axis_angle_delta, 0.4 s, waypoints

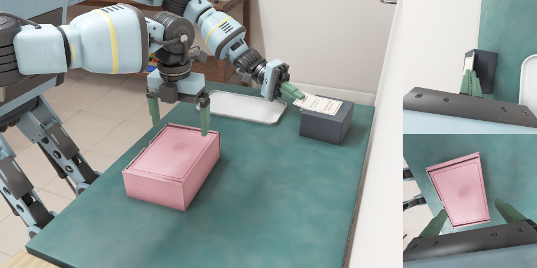R 563 -41 148, 0 0 -100, 100 3 0, 110. L 750 303 83, 88 -43 -21, -17 12 -98, 0. Base. Camera 942 -665 583, -39 75 -54, 90 43 -5

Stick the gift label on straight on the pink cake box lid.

right position: 0.1 -0.1 0.1; gripper: 7.0
left position: -0.5 0.0 0.3; gripper: 0.0
base: 0.0 0.0 0.0
